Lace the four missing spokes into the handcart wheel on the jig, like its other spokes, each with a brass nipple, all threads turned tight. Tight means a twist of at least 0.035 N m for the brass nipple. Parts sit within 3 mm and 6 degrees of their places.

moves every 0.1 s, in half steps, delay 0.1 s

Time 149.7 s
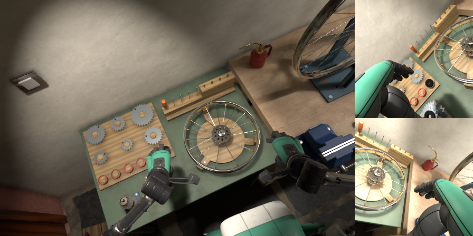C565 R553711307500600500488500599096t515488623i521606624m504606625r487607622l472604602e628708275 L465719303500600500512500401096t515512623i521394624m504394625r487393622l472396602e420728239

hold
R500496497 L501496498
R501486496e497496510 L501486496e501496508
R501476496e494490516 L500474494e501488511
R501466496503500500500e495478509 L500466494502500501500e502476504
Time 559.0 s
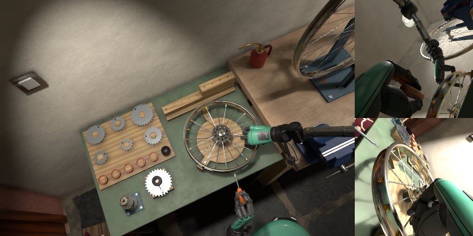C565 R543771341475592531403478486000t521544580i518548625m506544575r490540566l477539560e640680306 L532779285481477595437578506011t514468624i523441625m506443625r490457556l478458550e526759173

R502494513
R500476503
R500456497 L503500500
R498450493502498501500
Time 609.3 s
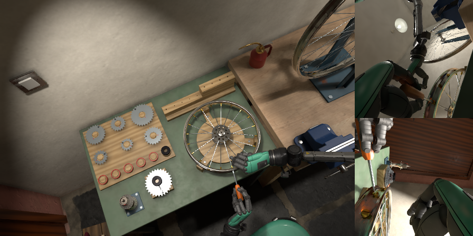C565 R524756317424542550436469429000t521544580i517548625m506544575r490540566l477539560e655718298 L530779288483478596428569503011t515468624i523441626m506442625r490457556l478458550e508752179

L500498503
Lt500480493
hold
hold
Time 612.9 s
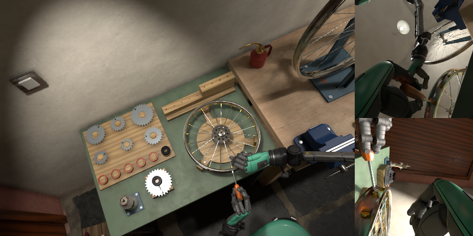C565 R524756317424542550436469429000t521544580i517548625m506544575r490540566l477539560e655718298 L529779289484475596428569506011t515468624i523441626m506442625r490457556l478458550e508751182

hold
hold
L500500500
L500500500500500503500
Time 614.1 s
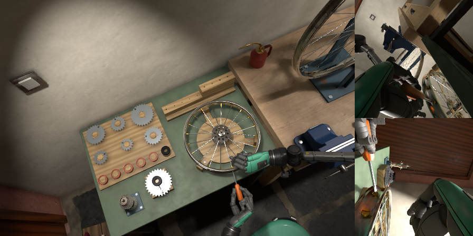C565 R524756317424542550436469429000t521544580i517548625m506544575r490540566l477539560e655718298 L530778289482480596403487480011t516468624i523441626m506443625r490457556l478458550e497744166

L501498498479482592500
L501500498476482593500t501481494i498514494
L500500500477480591500e549536489
L498498499479480592500
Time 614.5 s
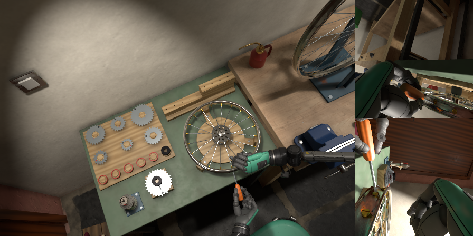C565 R524756317424542550436469429000t521544580i517548625m506544575r490540566l477539560e655718298 L530778289482483597439425476011t516468624i524441625m506443625r490457556l478458550e500745159

L500500497479480592500
L501500498477478591500
L503500500477478591500e560536538
L503500500479480592500
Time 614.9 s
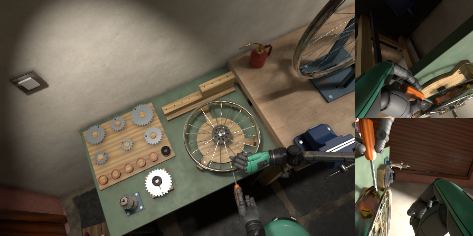C565 R524756317424542550436469429000t521544580i517548625m506544575r490540566l477539560e655718298 L529778289479485597505401486011t515468624i524441625m506443625r490457556l478458550e511753162

L504502501479480592500
L504502501480480588500
L504500501483484572500
L504500501488488551500
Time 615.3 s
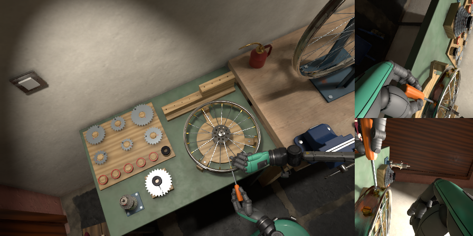C565 R524756317424542550436469429000t521544580i517548625m506544575r490540566l477539560e655718298 L529777289475485596566425505011t515468624i524442625m506443625r490457556l478458550e521758172

L503502497
L502502491501500498500
L503504490503502490500
L502504491503502487500
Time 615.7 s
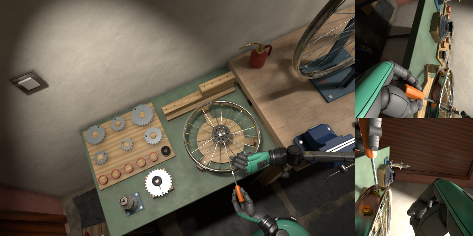C565 R524756317424542550436469429000t521544580i517548625m506544575r490540566l477539560e655718298 L530778288474484595575435509011t515468624i524442625m506443625r490457556l478458550e523759175

L502502494504504480500
L500500497509508465500
L498502499514514438500
L498502499519518413500
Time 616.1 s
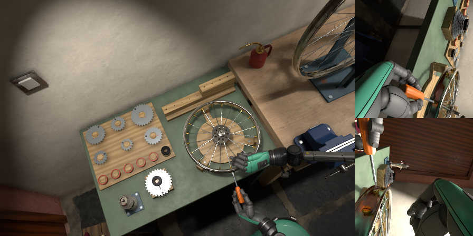C565 R524756317424542550436469429000t521544580i517548625m506544575r490540566l477539560e655718298 L530778287475484596564423504011t515468624i524442625m506443625r490457556l478458550e522758171

L498500499522520403500
L498498499522520403500
L500500500522522403500
L500500500524522402500
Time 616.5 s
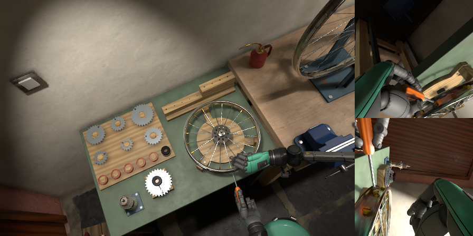C565 R524756317424542550436469429000t521544580i517548625m506544575r490540566l477539560e655718298 L530779286478486597492402484011t515468624i524442625m506443625r490457556l478458550e512753161

L500500500522522400500
L499500502522522400500
L497502500524520402500
L496502499524520402500
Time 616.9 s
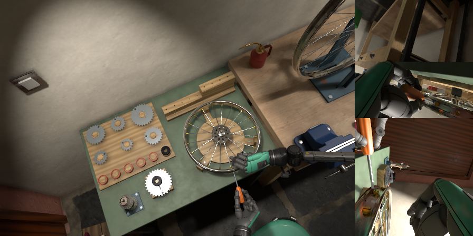C565 R524756317424542550436469429000t521544580i517548625m506544575r490540566l477539560e655718298 L531779287482484597426438475011t515468624i524442625m506443625r490457556l478458550e501745157

L497502500524520402500
L497500503524520402500
L499500502525522403500
L500500500525524403500
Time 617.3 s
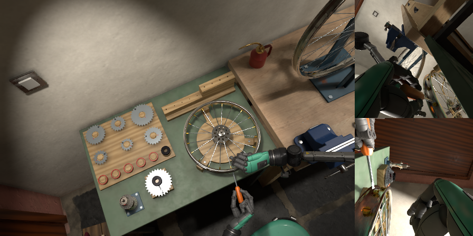C565 R524756317424542550436469429000t521544580i517548625m506544575r490540566l477539560e655718298 L530779287482480596402510484011t515468624i524442625m506443625r490457556l478458550e497744165

L500500500525526403500
L500500500523524409500e556534570
L502500501515516436500
L500498503507506467500
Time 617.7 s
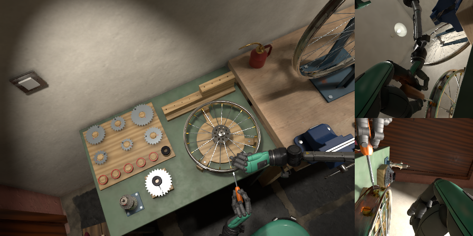C565 R524756317424542550436469429000t521544580i517548625m506544575r490540566l477539560e655718298 L530779287485476596430571507011t515468624i524442625m506443625r490457556l478458550e507751178

L502498501503502487500
hold
hold
hold
L493498502500500494500
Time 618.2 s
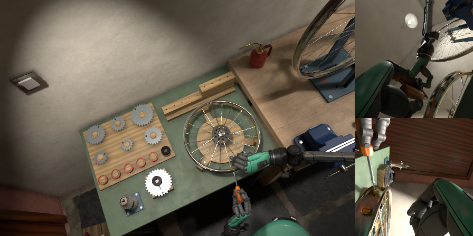C565 R524756317424542550436469429000t521544580i517548625m506544575r490540566l477539560e655718298 L530779287484475596437577510011t515468624i524442625m506443625r490457556l478458550e511753182

L487496502498502490500
L490496502498502493500
hold
hold
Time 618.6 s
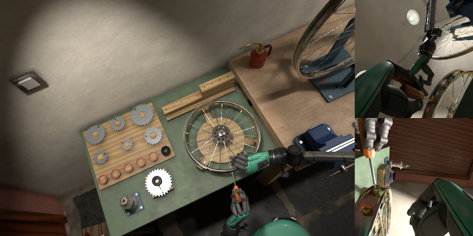C565 R524756317424542550436469429000t521544580i517548625m506544575r490540566l477539560e655718298 L528779287484477596440580509011t515468624i524442625m506443625r490457556l478458550e511753182

hold
hold
L503498500500498503500
L502498501
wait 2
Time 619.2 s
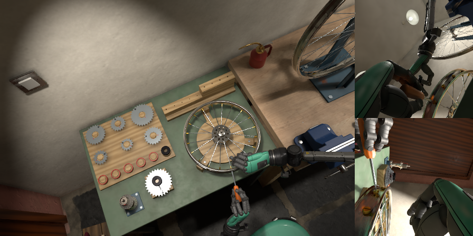C565 R524756317424542550436469429000t521544580i517548625m506544575r490540566l477539560e655718298 L528778288483477596440579509011t515468624i524442625m506443625r490457556l478458550e511753182

L502500501
L502500501499500502500
L499500502499500504500
hold
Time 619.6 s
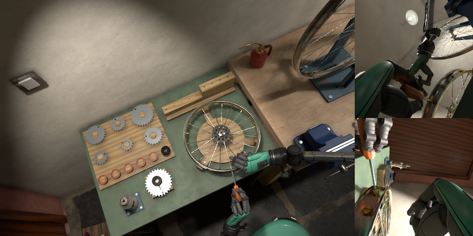C565 R524756317424542550436469429000t521544580i517548625m506544575r490540566l477539560e655718298 L528779288484477596439579508011t515468624i524442625m506443625r490457556l478458550e511753182

hold
L500498503498498506500
L500498503498496511500
L500498500497496519500
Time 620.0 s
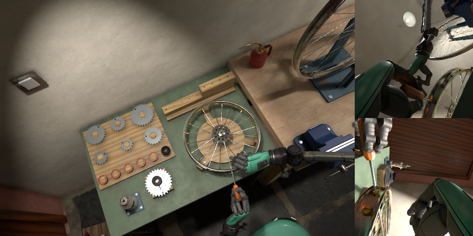C565 R524756317424542550436469429000t521544580i517548625m506544575r490540566l477539560e655718298 L528778288483477596436576507011t515468624i524442625m506443625r490457556l478458550e510753182

L500498500496496523500
L499498502497498516500
hold
L500500500500500500500
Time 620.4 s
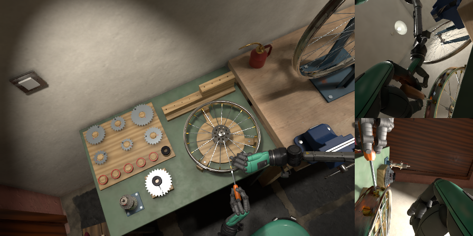C565 R524756317424542550436469429000t521544580i517548625m506544575r490540566l477539560e655718298 L528778288484477596427568504011t515468624i524442625m506443625r490457556l478458550e507751180

hold
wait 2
L500498500497494519500
L502496501492488540500
L503496500486482565500
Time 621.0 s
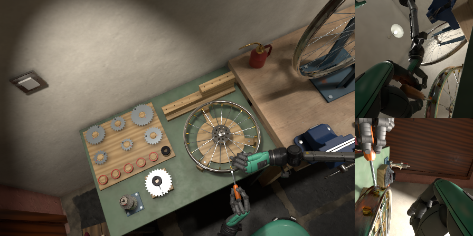C565 R524756317424542550436469429000t521544580i517548625m506544575r490540566l477539560e655718298 L528778289483477596420560501011t515468624i524442625m506443625r490457556l478458550e506751179

L503496500482480582500
L503498500480480591500e456464449
L503498500480480591500t503480493m500505498
L501498498481480592500
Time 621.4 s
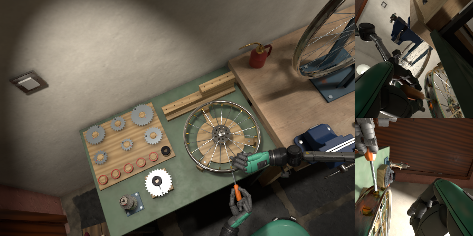C565 R524756317424542550436469429000t521544580i517548625m506544575r490540566l477539560e655718298 L529778289482479596402503482011t515468624i524442625m506443625r490457556l478458550e498745168

L500498500480482594500
L501498498479482592500
L501500498480482591500
L500500500480482591500
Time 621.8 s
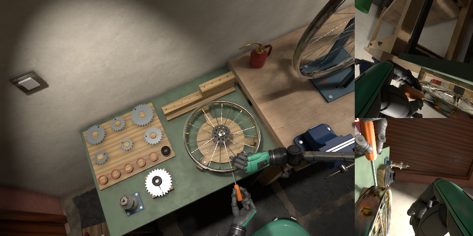C565 R524756317424542550436469429000t521544580i517548625m506544575r490540566l477539560e655718298 L529778289483480597427437474011t515468624i524442625m506442625r490457556l478458550e498743159

L500500500480480591500e555538500
L500500500481480592500
L500500500481480592500
L502502501481480592500
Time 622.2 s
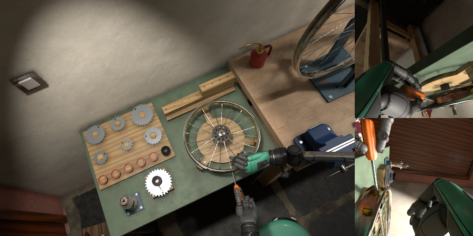C565 R524756317424542550436469429000t521544580i517548625m506544575r490540566l477539560e655718298 L529778288483482597489403480011t515468624i524442625m506442625r490457556l478458550e509751159

L504502501481478592500
L504500501481478592500
L504500501481480589500
L504502501486484572500
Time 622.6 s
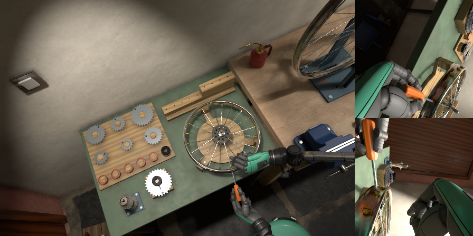C565 R524756317424542550436469429000t521544580i517548625m506544575r490540566l477539560e655718298 L528777288480483597556417497011t515468624i524442625m506442625r490457556l478458550e519757167

L504502501490490549500
L503502497
L502502491500500500500
L502502489503502490500
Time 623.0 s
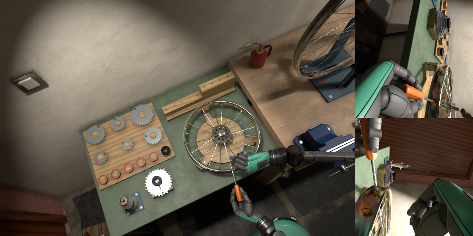C565 R524756317424542550436469429000t521544580i517548625m506544575r490540566l477539560e655718298 L529778288480483596578437506011t515468624i524442625m506442625r490457556l478458550e523758172

L502502491503502487500
L501502496504504480500
L500502497506506466500
L500500497512512439500
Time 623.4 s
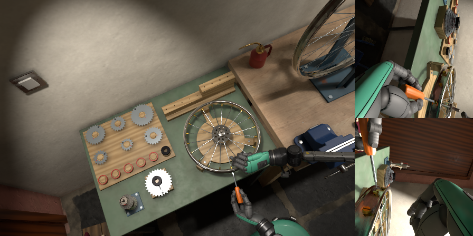C565 R524756317424542550436469429000t521544580i517548625m506544575r490540566l477539560e655718298 L529778287480483596569428502011t515468624i524442625m506442625r490457556l478458550e522758170

L500500500518518415500
L500498500521522402500
L500498500521522399500
L498498499519522401500
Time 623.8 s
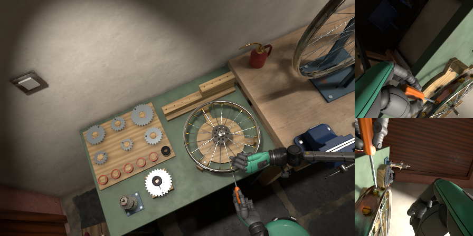C565 R524756317424542550436469429000t521544580i517548625m506544575r490540566l477539560e655718298 L529778286481483597511402485011t515468624i524442625m506442625r490457556l478458550e515754162

L498500499521520402500
L500500500521520402500
L500500500522522400500
L497498500522522400500
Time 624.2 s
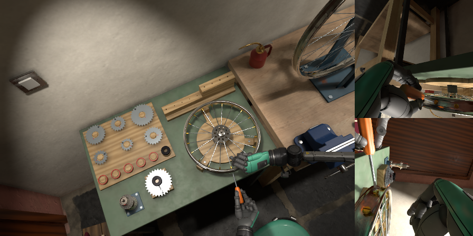C565 R524756317424542550436469429000t521544580i517548625m506544575r490540566l477539560e655718298 L530778286482481597440424474011t515468624i524442625m506442625r490457556l478458550e504747156

L494500500519520401500
L494502500521520402500
L497502500521522402500e499510550
L497500500521524402500
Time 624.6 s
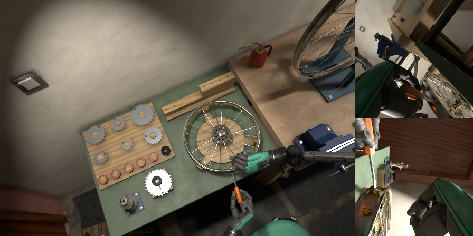C565 R524756317424542550436469429000t521544580i517548625m506544575r490540566l477539560e655718298 L529779286482480596403490479011t515468624i524442625m506442625r490457556l478458550e497743161

L497500500522524403500
L499500502522524403500
L499500502521522408500
L500500500514514435500
